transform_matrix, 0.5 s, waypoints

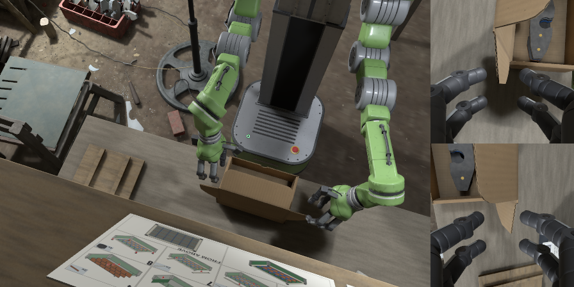R 650 -137 269, 25 13 -96, 97 -1 25, 39, tips 19 -27 147, 18 28 147, -18 28 147, -18 -28 147. L 669 181 224, 17 -46 -87, -98 -8 -15, 35, tips 18 26 146, 18 -25 146, -18 -25 146, -18 26 147. Base. Camera 1010 7 1400, -36 -13 -92, -31 95 -2
right matrix: -0.025 0.968 0.251 0.650 0.992 -0.007 0.126 -0.137 0.123 0.253 -0.960 0.269; gripper: 0.039; thumb: 0.019 -0.027 0.147; index: 0.018 0.028 0.147; middle: -0.018 0.028 0.147; ring: -0.018 -0.028 0.147
left matrix: 0.000 -0.985 0.174 0.669 -0.883 -0.082 -0.462 0.181 0.469 -0.154 -0.870 0.224; gripper: 0.035; thumb: 0.018 0.026 0.146; index: 0.018 -0.025 0.146; middle: -0.018 -0.025 0.146; ring: -0.018 0.026 0.147
base: 0.000 0.000 0.000

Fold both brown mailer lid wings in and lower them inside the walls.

right matrix: -0.020 0.984 0.176 0.672 0.881 -0.065 0.468 -0.184 0.472 0.165 -0.866 0.222; gripper: 0.036; thumb: 0.019 -0.026 0.147; index: 0.018 0.026 0.147; middle: -0.018 0.026 0.147; ring: -0.018 -0.026 0.147
left matrix: 0.001 -0.985 0.173 0.671 -0.884 -0.082 -0.461 0.179 0.468 -0.152 -0.870 0.223; middle: -0.018 -0.026 0.147
